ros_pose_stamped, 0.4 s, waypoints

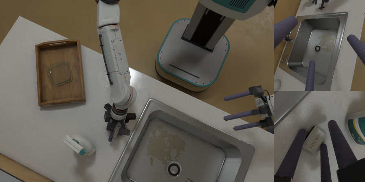R 850 -202 23, 60 5 -79, 79 7 61, 55. L 609 173 266, 50 -67 -55, -86 -42 -28, 116. Camera 869 -84 1158, -21 -9 -97, -44 90 1
right_pose: {position: {x: 0.8500, y: -0.2021, z: 0.0229}, orientation: {x: 0.639, y: 0.699, z: 0.235, w: 0.218}}
right_gripper: {position: 0.0548}
left_pose: {position: {x: 0.6091, y: 0.1725, z: 0.2664}, orientation: {x: 0.710, y: -0.522, z: 0.453, w: 0.136}}
left_gripper: {position: 0.1160}

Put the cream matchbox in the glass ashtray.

right_pose: {position: {x: 0.8498, y: -0.2024, z: 0.0237}, orientation: {x: 0.638, y: 0.698, z: 0.238, w: 0.219}}
right_gripper: {position: 0.0418}
left_pose: {position: {x: 0.6092, y: 0.1725, z: 0.2664}, orientation: {x: 0.709, y: -0.522, z: 0.454, w: 0.135}}
